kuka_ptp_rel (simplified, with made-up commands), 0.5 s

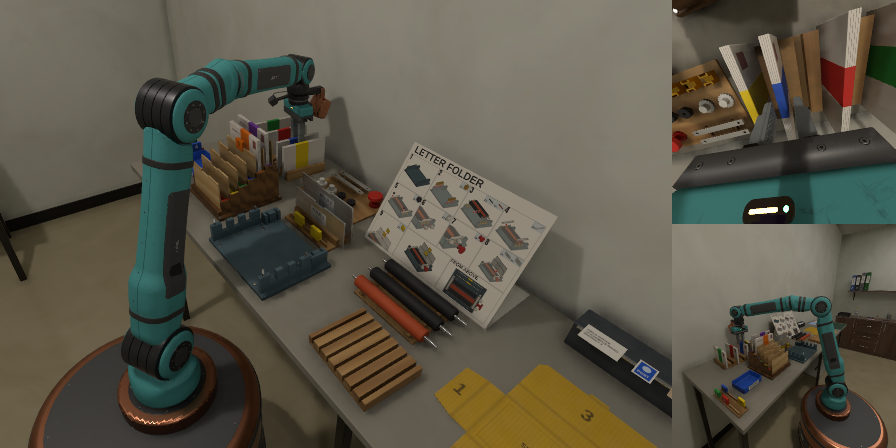R joints -21 13 88 0 79 30, 738 265 125, 0 0 -100, 15 99 0, 27. Camera -162 -809 802, 58 56 -59, 72 -69 6

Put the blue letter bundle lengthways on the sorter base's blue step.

PTP_REL {A1 -0.02, A2 0.01, A3 -0.03, A4 -0.03, A5 0.10, A6 0.03}
GRIP(0.0)
